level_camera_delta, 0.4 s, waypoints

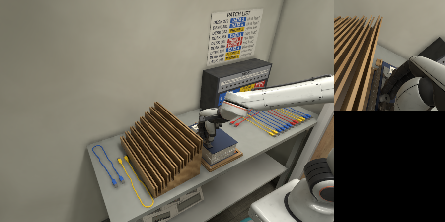R 171 582 696, -1 100 2, -24 -3 97, 16, tips 22 45 176, 33 83 178, 9 81 178, -14 61 79, -32 59 72. Base. Camera 705, -1 53 85, 100 1 0

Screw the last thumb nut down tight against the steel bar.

R500499499500590499485t500506498i499494498m500492496r500500500l501500501 B500500500
